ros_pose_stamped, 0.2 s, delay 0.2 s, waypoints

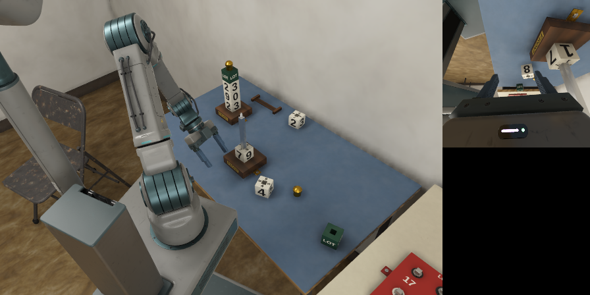R 375 61 125, -12 -61 -78, 98 -19 0, 78. Base. Camera -317 -431 985, 60 40 -69, 47 -88 -10
pose: {position: {x: 0.3751, y: 0.0610, z: 0.1245}, orientation: {x: 0.729, y: 0.599, z: -0.255, w: 0.209}}
gripper: {position: 0.0784}
base: {forward: 0.0000, left: 0.0000, turn_left: 0.000}

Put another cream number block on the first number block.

pose: {position: {x: 0.3732, y: -0.0309, z: 0.1117}, orientation: {x: 0.687, y: 0.648, z: -0.242, w: 0.222}}
